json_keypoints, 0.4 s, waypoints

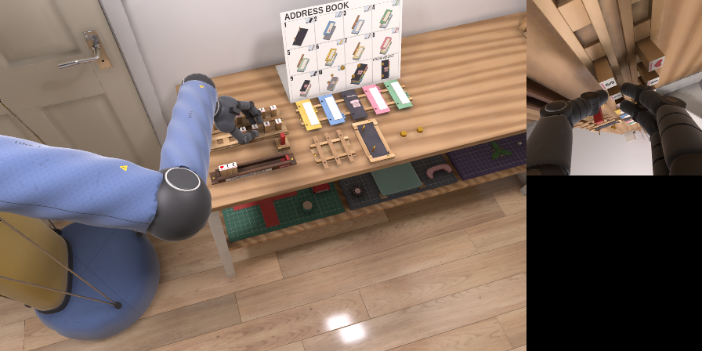R 793 84 56, 64 8 -76, 26 91 32, 19, tips 0 -21 176, 15 20 178, -15 20 178. Base. Camera 667 -684 1067, 10 50 -86, 98 -22 -2
{"arm": {"points": [715.6, 73.8, 147.6, 787.8, 66.2, 50.2, 797.8, 101.4, 62.5], "thumb": [0.0, -21.1, 176.4], "index": [15.2, 19.7, 178.4], "middle": [-15.2, 20.3, 177.9]}, "base": [0.0, 0.0, 0.000]}

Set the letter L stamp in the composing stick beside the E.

{"arm": {"points": [715.6, 73.3, 153.7, 789.0, 70.0, 57.7, 796.6, 96.9, 67.1], "thumb": [0.0, -17.1, 176.2], "index": [15.2, 14.9, 178.2], "middle": [-15.2, 17.4, 177.7]}}
